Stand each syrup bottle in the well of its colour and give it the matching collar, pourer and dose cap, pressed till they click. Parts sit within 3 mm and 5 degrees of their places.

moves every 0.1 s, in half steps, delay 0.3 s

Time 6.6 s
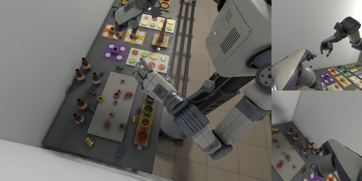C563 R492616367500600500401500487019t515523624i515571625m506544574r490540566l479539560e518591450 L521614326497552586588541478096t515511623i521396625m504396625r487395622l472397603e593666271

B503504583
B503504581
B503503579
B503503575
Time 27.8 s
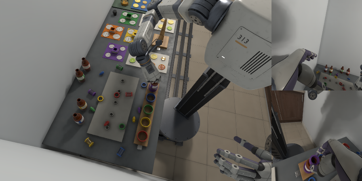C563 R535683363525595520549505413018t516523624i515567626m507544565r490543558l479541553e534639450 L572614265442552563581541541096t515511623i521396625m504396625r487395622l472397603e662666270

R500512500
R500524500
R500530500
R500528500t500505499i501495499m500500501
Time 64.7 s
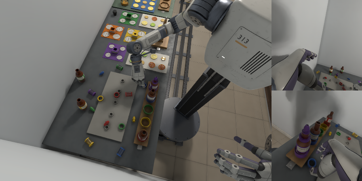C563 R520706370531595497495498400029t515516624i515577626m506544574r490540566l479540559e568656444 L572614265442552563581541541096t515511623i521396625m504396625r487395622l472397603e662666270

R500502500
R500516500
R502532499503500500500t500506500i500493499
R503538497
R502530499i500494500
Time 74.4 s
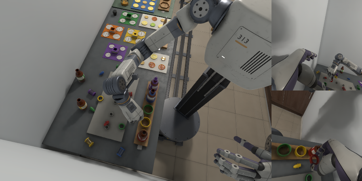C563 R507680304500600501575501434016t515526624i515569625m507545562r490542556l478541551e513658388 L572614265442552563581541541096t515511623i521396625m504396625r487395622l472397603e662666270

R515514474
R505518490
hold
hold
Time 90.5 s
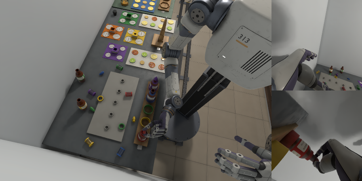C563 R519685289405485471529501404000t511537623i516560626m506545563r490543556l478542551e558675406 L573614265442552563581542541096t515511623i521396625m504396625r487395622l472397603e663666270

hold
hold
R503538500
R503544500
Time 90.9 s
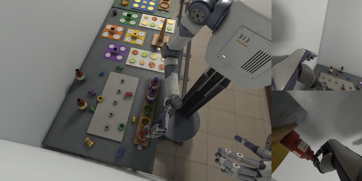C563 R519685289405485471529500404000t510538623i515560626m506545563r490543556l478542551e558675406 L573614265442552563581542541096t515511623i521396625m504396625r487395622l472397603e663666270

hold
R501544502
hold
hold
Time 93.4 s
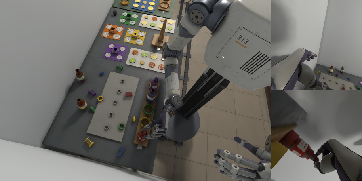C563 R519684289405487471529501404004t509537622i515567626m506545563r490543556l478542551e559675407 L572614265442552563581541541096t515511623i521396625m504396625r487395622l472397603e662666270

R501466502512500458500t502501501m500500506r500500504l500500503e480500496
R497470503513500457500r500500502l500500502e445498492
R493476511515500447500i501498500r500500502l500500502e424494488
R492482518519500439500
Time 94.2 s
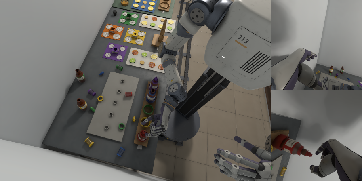C563 R518676291412540474529502404022t515521624i515573625m507543574r490541565l478539559e551674405 L572614265442552563581541541096t515511623i521396625m504396625r487395622l472397603e662666270

R500508506502500487500
hold
hold
hold
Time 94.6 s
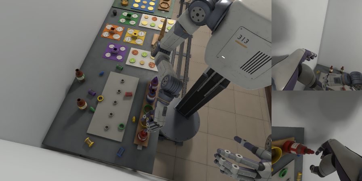C563 R517676295428566479529502404022t515521625i515573625m507543574r490541566l478539559e542672403 L572614265442552563581541541096t515511623i521396625m504396625r487395622l472397603e662666270

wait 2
R497502500
hold
R500502500
hold
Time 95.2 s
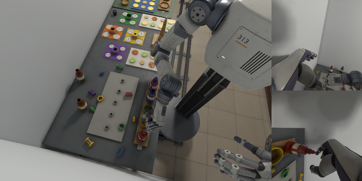C563 R517677295429568479529501404022t515521625i515573625m507543574r490541566l478539559e542672403 L572614265442552563581541541096t515511623i521396625m504396625r487395622l472397603e662666270

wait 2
R497502497
R496506495
R499514496
R502522499
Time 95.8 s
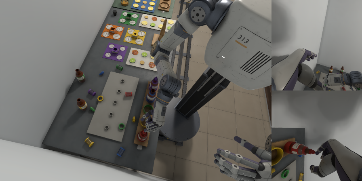C563 R517677295429568479529501404022t515521625i515573625m507543574r490541566l478539559e542672404 L572614265442552563581541541096t515511623i521396625m504396625r487395622l472397603e662666270

R501530502
R498534501504500499500
R498534501i501501501
hold
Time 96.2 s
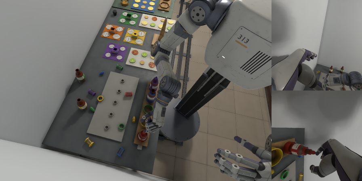C563 R517678295429567478529500404021t515521625i514571625m507543574r490541566l478539559e542672404 L572614265442552563581541541096t515511623i521396625m504396625r487395622l472397603e662666270

Ri502502501
hold
hold
R494508502
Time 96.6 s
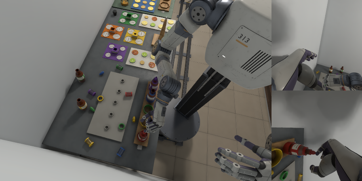C563 R517678295428566476530498404021t515521625i514571625m507543574r490541566l478539559e543672405 L573614265442552563581542541096t515511623i521396625m504396625r487395622l472397603e663666270

R490484503t500502500i502500501
R475472505508502493500t501507499i502494499m500500499r500500499l501500499
R458466512503504492500t501513497i501487497m500500497r500500497l501500497
R431470527503510485500t500499500i499500500m499500500r500499500l501500500
R406474541500514476500m500500501r500500501
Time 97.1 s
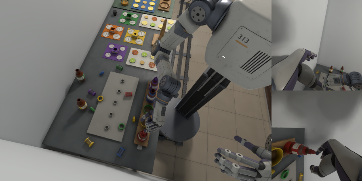C563 R517677295429567478529500404022t515521625i515573626m507543574r490541566l478539559e542672404 L572614265442552563581541541096t515511623i521396625m504396625r487395622l472397603e662666270

R384482546501520467500m500500502l500500502e445468516
R379488546501522465500e448468513
R374494547500522463500e450468509
R376498549500522463500e450468506
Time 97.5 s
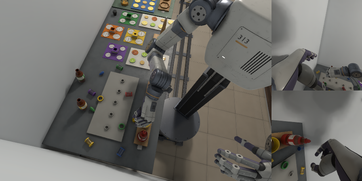C563 R504671300436575484524499403016t515525624i515569625m506543574r490540565l479539559e532668404 L573614265442552563581541541096t515511623i521396625m504396625r487395622l472397603e662666270

R379504549500522463500e453470498
R376506549500522463500e454468489
R376514549500522463500
R377518547500524463500
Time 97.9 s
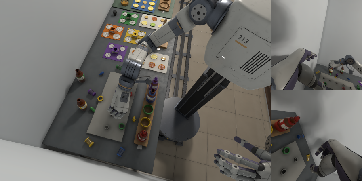C563 R479671310455589493508496400020t515523624i515570625m506543574r490540566l479539559e522661407 L572614264442552563581541541096t515511623i521396625m504396625r487395622l472397603e662666270

R380524547500524463500
R382530546501522465500
R399530542500516476500
R421530534501510486500
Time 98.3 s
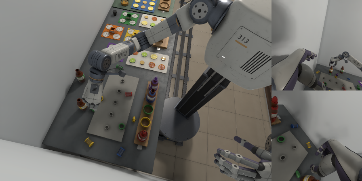C563 R455674320480598498491496401020t515523624i515570625m506543574r490540566l479539559e512655404 L572614265442552563581541541096t515511623i521396625m504396625r487395622l472397603e663666270

R450532522502504493500
R477532510500502497500
R491522502
hold
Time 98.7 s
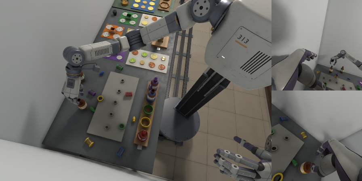C563 R435679328499600500479499402020t515523624i515570625m506543574r490540566l479539559e503647396 L572614265442552563581541541096t515511623i521396625m504396625r487395622l472397603e663666270

hold
hold
hold
hold
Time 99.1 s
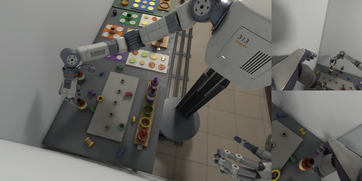C563 R431684329500600500478500402020t515523624i515570625m506543574r490540566l479539559e502646394 L572614265442552563581541541096t515511623i521396625m504396625r487395622l472397603e663666270

hold
R501498502
hold
R500500500
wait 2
R500520500
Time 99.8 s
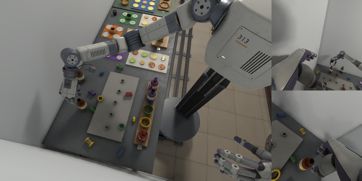C563 R431683329500600500478500403020t515523624i515570625m506543574r490540566l479539559e502646395 L572614265442552563581541541096t515511623i521396625m504396625r487395622l472397603e662666270

R500538500t500506500i500495500
R501544502
R500534500501500502500i500494500
R500520500t500504500i500494500
Rt500504500i500494500
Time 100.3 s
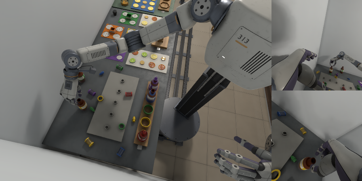C563 R432687329500600500478500402018t515524624i515570626m506543574r490540566l479539559e503647394 L572614265442552563581541541096t515511623i521396625m504396625r487395622l472397603e663666270

Rt500499500i501494500
Rt500502499i501496499
Rt500508498i501492497m500500498r500500498l500500499
Rt501514496i501489496m500500497r500500497l501500497
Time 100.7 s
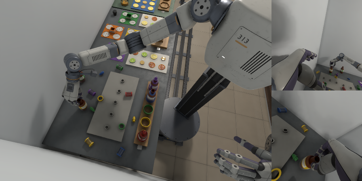C563 R431692329500600500478500402009t515529625i515563626m506543574r490540566l479539559e504648394 L572614265442552563581541541096t515511623i521396625m504396625r487395622l472397603e663666270

Rt502515496i502488496m500500497
R502484499m500500497r500500497l501501497
R504458499m500500497r500500497
R513442497m500500497l500500498
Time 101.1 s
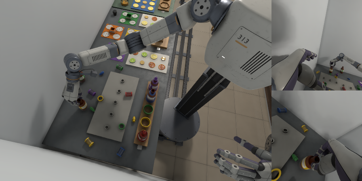C563 R431692329500600500478500402008t515529624i515561625m506544573r490540564l479539558e504648394 L572614265442552563581541541096t515511623i521396625m504396625r487395622l472397603e663666270

R529444494500502500500m500500497r500500497l500500498
R556454486500504500500
R585462477500508500500m500500497r500501497l500501498e535534528
R607468471500512500500e545540528
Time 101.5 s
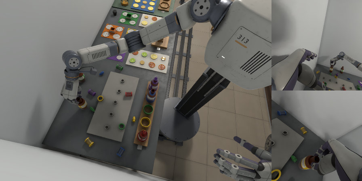C563 R432686329500600500478500402008t515530624i516561625m507544569r490540561l479540555e503647395 L572614265442552563581541541096t515511623i521396625m504396625r487395622l472397603e663666270

R620470468502514499500m500500497r500501498l500501498e549540524
R625474467502514499500
R627480467500512500500
R629486466500512500500m500501498r500501499
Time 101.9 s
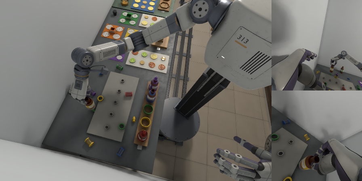C563 R448678325499600500472500404008t515530624i516561625m507544566r490541558l478541553e510653401 L572614265442552563581541541096t515511623i521396625m504396625r487395622l472397603e662666270

R626490466500514500500
R626494466500514497500e551538483
R629498466502514499500e554538474
R626504466500512500500e557536472
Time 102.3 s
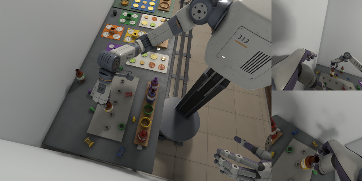C563 R474673319499600501463500407008t515530624i516561625m507544564r490542557l478541551e519660404 L572614265442552563581541541096t515511623i521396625m504396625r487395622l472397603e663666270

R626510466500512500500
R614514471502510499500
R594514475502508499500
R567518482
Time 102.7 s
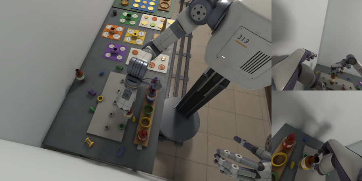C563 R500673312499600501454500411008t515530624i516561625m507545562r490542556l478541551e531668400 L572614265442552563581541541096t515511623i521396625m504396625r487395622l472397603e662666270

R536524490
R517522496
hold
hold
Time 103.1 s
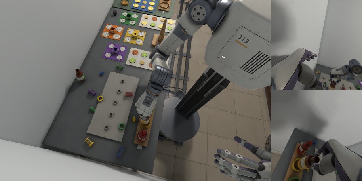C563 R520676307499600501449501414008t516530624i516561625m507545562r490542556l478541551e541673396 L572614265442552563581541541096t515511623i521396625m504396625r487395622l472397603e662666270

R500500500
hold
hold
R497498500500500503500
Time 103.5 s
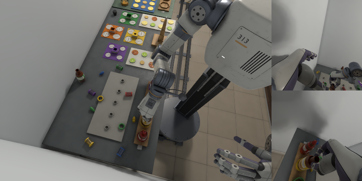C563 R522679307499600501449501414008t516530624i516561625m507545562r490542556l478541551e543673397 L572614265442552563581541541096t515511623i521396625m504396625r487395622l472397603e662666270

R497500500500500506500
R500504500
R500508500
R500512500
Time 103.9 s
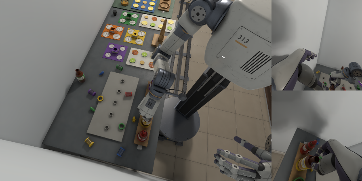C563 R522679307499600501449500414008t516530624i516561625m507545562r490542556l478541551e543673397 L572614265442552563581541541096t515511623i521396625m504396625r487395622l472397603e663666270

R500514500
hold
hold
hold
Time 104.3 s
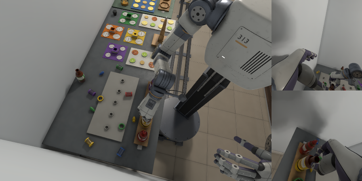C563 R521681306497600501449499414008t516530624i516561625m507545562r490542556l478541551e544673398 L572614265442552563581541541096t515511623i521396625m504396625r487395622l472397603e663666270

R500510500
R500522500
R501528502
R500524500498502501500t502510497i501491497r500501500
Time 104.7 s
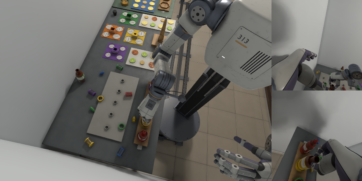C563 R521682307497600501449499414008t516530624i516561625m507545562r490542556l478541551e544673399 L572614265442552563581541541096t515511623i521396625m504396625r487395622l472397603e663666270

R500518500t500503499i500497499
R500508500t500499500i500501500r500499500
Rt500497500i500503500r500499500
R500502500t500495500i500505500
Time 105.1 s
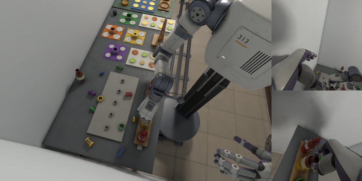C563 R521687307497600501449499414008t516530624i516561625m507545562r490542556l478541551e546673401 L572614265442552563581541541096t515511623i521396625m504396625r487395622l472397603e662666270

Rt499494500i499508500m500499505r500500503l500499501
Rm500499506r500499504l501498505
Rt500499500i500503500m500501507r500499507l500499504
R500488500t500501500m500500506l500499503
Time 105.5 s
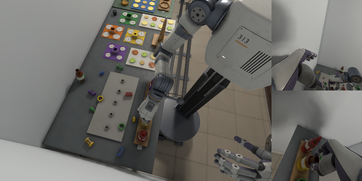C563 R521688307496600501448499414014t516526624i516564625m507545562r490542556l478541551e546673402 L572614265442552563581541541096t515511623i521396625m504396625r487395622l472397603e663666270

R497466503m500500502r500500504l500500502
R488456508500498500500t500494500i500507500m499500502
R473466515t500493500m499500502r500500502l501500502
R451482526499496498500
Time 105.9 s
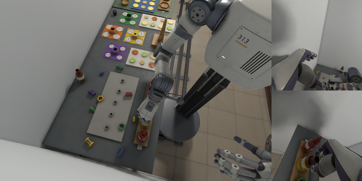C563 R521688307496600501448499414020t515523624i515570626m507544570r491541563l478540556e546673402 L572614265442552563581541541096t515511623i521396625m504396625r487395622l472397603e663666270

R427494541500492497500l500500502
R406504554500488497500m500500501
R393512560499484498500
R390522562499484498500
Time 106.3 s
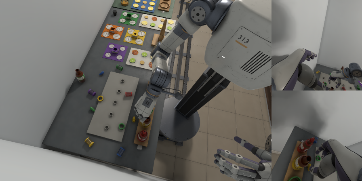C563 R516681309497600500450498414028t515517624i515577626m506544573r491541566l479539558e541672402 L572614264442552563581541541096t515511623i521396625m504396625r487395622l472397603e663666270

R390528562499484498500
R392532561499484498500e467462544
R393536560500484500500
R395544559500484500500
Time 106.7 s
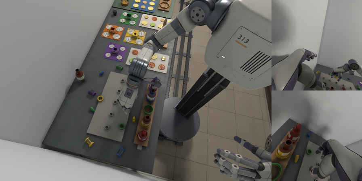C563 R496683321498600500459499409029t515516624i515577626m506544574r491541566l478539559e531664415 L572614265442552563581541541096t515511623i521396625m504396625r487395622l472397603e663666270

R395550559500484500500
R405552552499486498500
R417548545499490498500
R441546532500494500500
